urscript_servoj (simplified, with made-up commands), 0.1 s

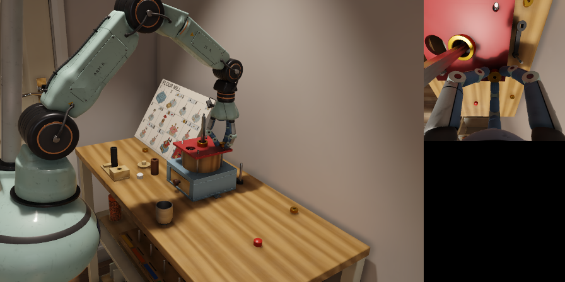R joints -2 28 90 0 55 30, 530 16 172, 0 0 -100, 88 -48 0, 22, tips 0 -18 146, 17 9 146, -17 11 146. Torso joints 283. Base. Camera -203 -941 641, 54 76 -36, 82 -57 5
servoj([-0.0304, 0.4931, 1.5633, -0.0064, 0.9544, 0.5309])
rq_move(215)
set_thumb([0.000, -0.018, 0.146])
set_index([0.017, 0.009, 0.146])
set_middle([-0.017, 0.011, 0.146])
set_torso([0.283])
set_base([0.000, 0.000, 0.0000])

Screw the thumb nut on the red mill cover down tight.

servoj([-0.0309, 0.4926, 1.5639, -0.0072, 0.9551, 1.0466])
rq_move(246)
set_thumb([0.000, -0.007, 0.141])
set_index([0.001, 0.001, 0.138])
set_middle([-0.002, 0.002, 0.138])
